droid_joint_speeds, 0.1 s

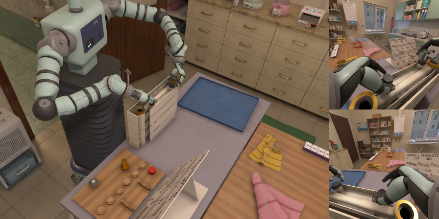R joints 36 68 -49 130 39 -58 135, 452 -156 1123, 27 69 -67, 93 -36 0, 28, tips 13 12 105, 13 68 106, 5 36 68. L joints 62 47 -69 90 113 -32 34, 498 16 1098, -31 -67 -67, -91 42 0, 20, tips 13 -16 105, 12 -62 105, 5 -36 62. Torso joints 406. Base. Camera 821 -1034 1968, -23 68 -69, 93 36 4

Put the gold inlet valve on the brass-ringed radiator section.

[0.00, 0.00, 0.00, 0.00, 0.00, 0.00, 0.00, 0.14, -0.001, -0.047, -0.024, 0.012, 0.036, -0.013, 0.008, 0.208, 0.058, 0.00, 0.00, 0.00, 0.00, 0.00, 0.00, 0.00, 0.75, 0.000, 0.000, 0.000, 0.000, 0.000, 0.000, 0.000, 0.000, 0.000, 0.000, 0.000, 0.000, 0.00]
